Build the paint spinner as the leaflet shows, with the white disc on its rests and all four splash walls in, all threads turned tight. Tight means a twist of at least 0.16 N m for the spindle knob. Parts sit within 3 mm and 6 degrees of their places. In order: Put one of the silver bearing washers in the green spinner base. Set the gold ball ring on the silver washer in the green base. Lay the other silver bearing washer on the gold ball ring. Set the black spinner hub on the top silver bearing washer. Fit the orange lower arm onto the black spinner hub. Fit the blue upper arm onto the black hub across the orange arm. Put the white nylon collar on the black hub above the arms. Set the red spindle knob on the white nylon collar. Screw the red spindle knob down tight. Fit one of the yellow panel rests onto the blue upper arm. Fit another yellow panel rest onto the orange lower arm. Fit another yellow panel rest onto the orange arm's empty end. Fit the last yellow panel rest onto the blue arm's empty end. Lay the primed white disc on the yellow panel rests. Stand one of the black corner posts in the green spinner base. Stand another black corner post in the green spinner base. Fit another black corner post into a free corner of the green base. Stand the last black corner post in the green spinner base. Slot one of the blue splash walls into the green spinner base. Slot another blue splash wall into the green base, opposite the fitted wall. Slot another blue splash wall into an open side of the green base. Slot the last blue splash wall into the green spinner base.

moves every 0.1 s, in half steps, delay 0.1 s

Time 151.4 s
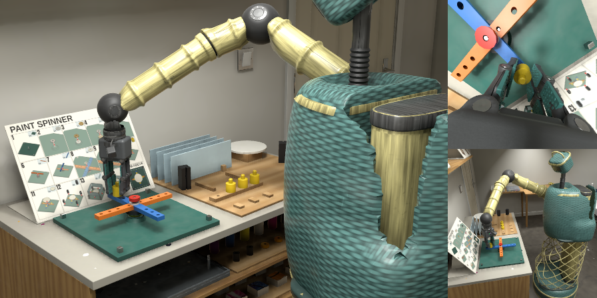C517 R422659682500600501404500527029e527547706

R500502500
hold
hold
R502500500500500500517
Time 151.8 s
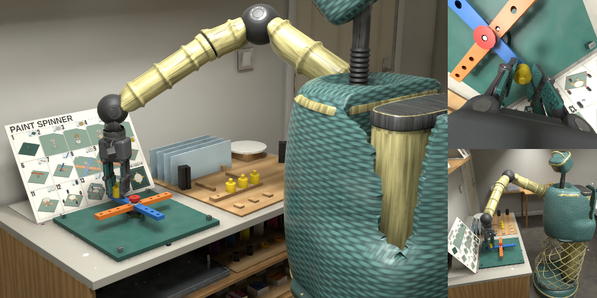C517 R422660682500600501404500527029e527547706

hold
hold
hold
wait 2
R500486498
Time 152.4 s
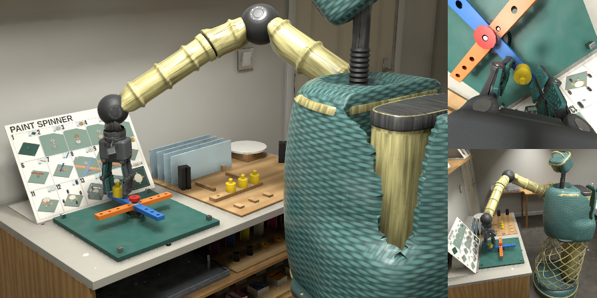C517 R423660682500600501404500527046e527547706

R500472498
R500460500
R504456501
R524460511
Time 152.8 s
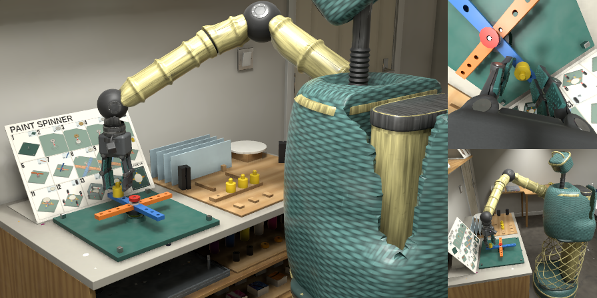C517 R423655682500600501404499527046e529545706

R549470522
R581482536
R604494546
R617504552
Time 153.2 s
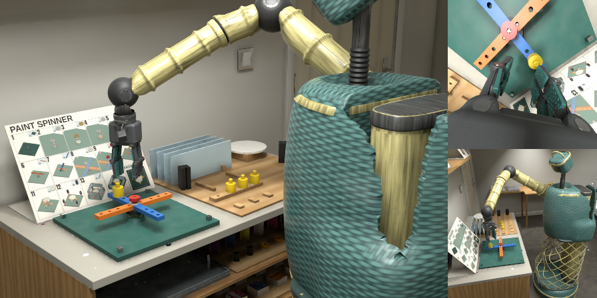C517 R433648687499600501404499528046e538538710

R621508554
R622510556
R622512556
R624512555
